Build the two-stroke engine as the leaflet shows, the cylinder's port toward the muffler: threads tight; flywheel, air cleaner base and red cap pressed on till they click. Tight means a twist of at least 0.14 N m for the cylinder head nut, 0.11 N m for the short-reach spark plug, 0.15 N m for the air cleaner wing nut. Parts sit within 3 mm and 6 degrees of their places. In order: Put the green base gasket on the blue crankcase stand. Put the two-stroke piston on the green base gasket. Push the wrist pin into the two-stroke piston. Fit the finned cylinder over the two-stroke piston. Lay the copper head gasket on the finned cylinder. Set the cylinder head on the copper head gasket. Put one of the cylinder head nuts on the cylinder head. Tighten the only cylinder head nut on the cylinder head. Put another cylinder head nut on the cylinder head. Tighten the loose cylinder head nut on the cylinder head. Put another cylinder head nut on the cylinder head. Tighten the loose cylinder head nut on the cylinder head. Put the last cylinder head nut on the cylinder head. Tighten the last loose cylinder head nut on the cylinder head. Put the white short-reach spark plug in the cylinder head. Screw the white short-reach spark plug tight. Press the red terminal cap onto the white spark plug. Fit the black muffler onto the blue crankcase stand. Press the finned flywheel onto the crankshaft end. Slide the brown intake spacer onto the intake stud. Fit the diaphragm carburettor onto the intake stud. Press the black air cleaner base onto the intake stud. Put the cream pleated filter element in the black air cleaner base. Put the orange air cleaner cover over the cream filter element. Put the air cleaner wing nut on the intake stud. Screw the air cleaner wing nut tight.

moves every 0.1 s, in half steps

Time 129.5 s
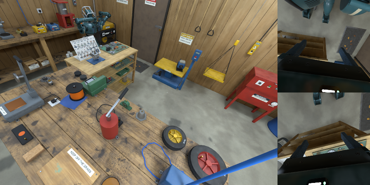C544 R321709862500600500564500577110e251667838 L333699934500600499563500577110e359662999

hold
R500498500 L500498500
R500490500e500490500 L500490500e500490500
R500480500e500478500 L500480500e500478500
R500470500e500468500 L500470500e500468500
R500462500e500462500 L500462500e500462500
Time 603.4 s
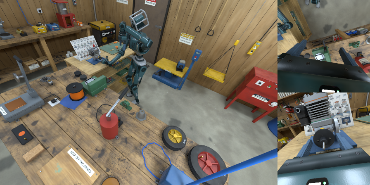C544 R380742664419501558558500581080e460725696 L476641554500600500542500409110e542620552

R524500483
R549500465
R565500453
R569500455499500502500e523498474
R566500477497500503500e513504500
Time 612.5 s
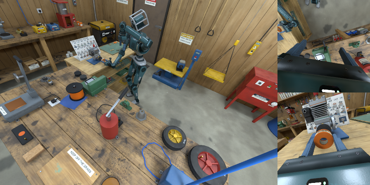C544 R394742654419500559559501581058e462723690 L475641554500600500542500409110e542620552

hold
R500500500
hold
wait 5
R497500503
R492500506502500501500
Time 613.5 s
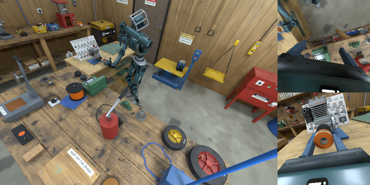C544 R394742655419500559559501581058e462723691 L476641554500600500542500409110e542620552

R489500507
R489498507
R491500508
R492500506501500498500
R492500506
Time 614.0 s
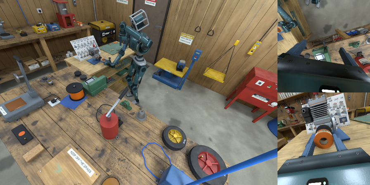C544 R391742656419500559559499581058e461724692 L476641554500600500542500409110e542620552

R489498507
R489500507
R491500508
R491500508
R492500506
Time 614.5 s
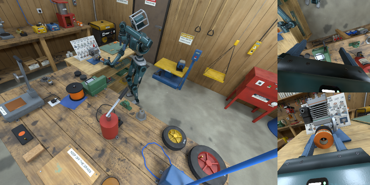C544 R388742658419500559559499581058e460724693 L476641554500600500542500409110e542620552

R492498504
R494500505
R494500506
R492500506
R492500504
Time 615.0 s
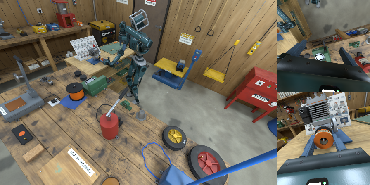C544 R386742660419500559559499581058e459724695 L476641554500600500542500409110e542620552

R492500504
R494500505
hold
R499500502
hold
hold
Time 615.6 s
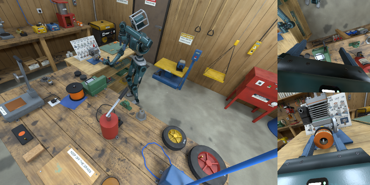C544 R386742661419500559559499581058e458724695 L476641554500600500542500409110e542620552

R497500503
R492500504
R492500506
R492498506
hold
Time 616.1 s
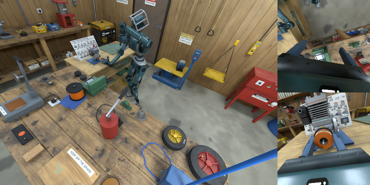C544 R384742662419500559559499581058e458724696 L476641554500600500542500409110e542620552

R497500503
R497500501
hold
hold
R497500501500500500516
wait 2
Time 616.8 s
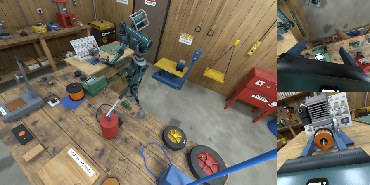C544 R383742662419500558558499581067e457724696 L476641554500600500542500409110e542620552

R500500500
hold
hold
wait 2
R516500488
R532500477
